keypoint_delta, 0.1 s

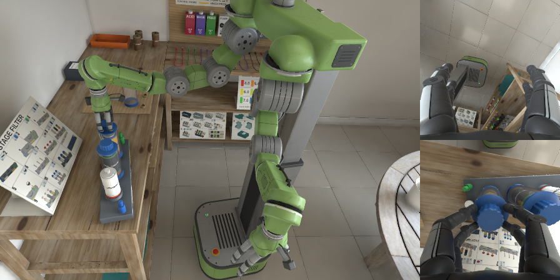R -373 738 854, 0 100 0, 23 1 -97, 44, tips 18 -30 147, 18 30 147, -18 30 146, -18 -29 146. L 199 743 327, 0 100 0, -92 0 -40, 126, tips 18 74 147, 18 -74 147, -18 -74 147, -18 74 147. Base. Camera 965, 5 68 73, 100 -8 0

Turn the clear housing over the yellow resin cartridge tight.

R500500500477499484523499517i500500500m500500500r500500500 L500500500 B500500500
